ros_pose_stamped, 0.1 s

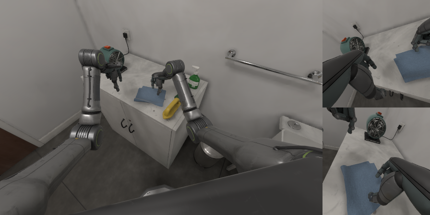R 742 -98 56, -6 18 -98, 95 31 0, 35, tips 18 19 148, 18 92 149, 7 52 89, -12 48 79, -25 46 71. L 757 122 132, -4 -6 -100, -99 16 3, 50, tips 18 -7 148, 18 -99 149, 7 -52 88, -12 -48 79, -26 -46 71. Camera 133 -15 611, 63 -13 -77, -20 -98 0
right_pose: {position: {x: 0.7424, y: -0.0981, z: 0.0564}, orientation: {x: -0.586, y: -0.804, z: -0.056, w: 0.080}}
right_gripper: {position: 0.0351}
right_thumb: {thumb_x: 0.0176, thumb_y: 0.0194, thumb_z: 0.1477}
right_index: {index_x: 0.0180, index_y: 0.0924, index_z: 0.1486}
right_middle: {middle_x: 0.0070, middle_y: 0.0521, middle_z: 0.0887}
right_ring: {ring_x: -0.0117, ring_y: 0.0477, ring_z: 0.0788}
right_little: {little_x: -0.0250, little_y: 0.0464, little_z: 0.0709}
left_pose: {position: {x: 0.7569, y: 0.1220, z: 0.1322}, orientation: {x: 0.647, y: -0.761, z: 0.010, w: 0.035}}
left_gripper: {position: 0.0500}
left_thumb: {thumb_x: 0.0181, thumb_y: -0.0073, thumb_z: 0.1482}
left_index: {index_x: 0.0179, index_y: -0.0986, index_z: 0.1492}
left_middle: {middle_x: 0.0075, middle_y: -0.0517, middle_z: 0.0883}
left_ring: {ring_x: -0.0116, ring_y: -0.0480, ring_z: 0.0790}
left_little: {little_x: -0.0256, little_y: -0.0459, little_z: 0.0712}

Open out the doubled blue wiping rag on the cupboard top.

right_pose: {position: {x: 0.7602, y: -0.1163, z: 0.0581}, orientation: {x: -0.660, y: -0.744, z: -0.067, w: 0.076}}
right_gripper: {position: 0.0352}
right_thumb: {thumb_x: 0.0179, thumb_y: 0.0195, thumb_z: 0.1477}
right_index: {index_x: 0.0179, index_y: 0.0923, index_z: 0.1486}
right_middle: {middle_x: 0.0070, middle_y: 0.0521, middle_z: 0.0891}
right_ring: {ring_x: -0.0113, ring_y: 0.0478, ring_z: 0.0784}
right_little: {little_x: -0.0246, little_y: 0.0464, little_z: 0.0709}
left_pose: {position: {x: 0.8000, y: 0.0708, z: 0.1080}, orientation: {x: 0.606, y: -0.793, z: 0.024, w: 0.056}}
left_gripper: {position: 0.0360}
left_thumb: {thumb_x: 0.0181, thumb_y: -0.0173, thumb_z: 0.1482}
left_index: {index_x: 0.0179, index_y: -0.0876, index_z: 0.1492}
left_middle: {middle_x: 0.0077, middle_y: -0.0517, middle_z: 0.0889}
left_ring: {ring_x: -0.0116, ring_y: -0.0481, ring_z: 0.0788}
left_little: {little_x: -0.0254, little_y: -0.0459, little_z: 0.0711}
